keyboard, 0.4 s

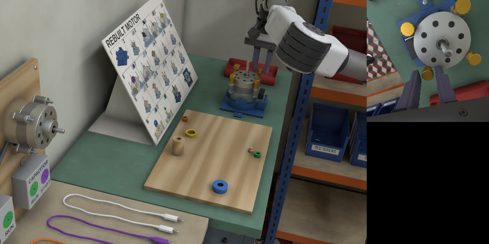R 278 624 1341, 0 100 0, -92 0 39, 24. Camera 737, 4 53 85, 100 -8 0

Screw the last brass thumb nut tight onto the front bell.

> q51
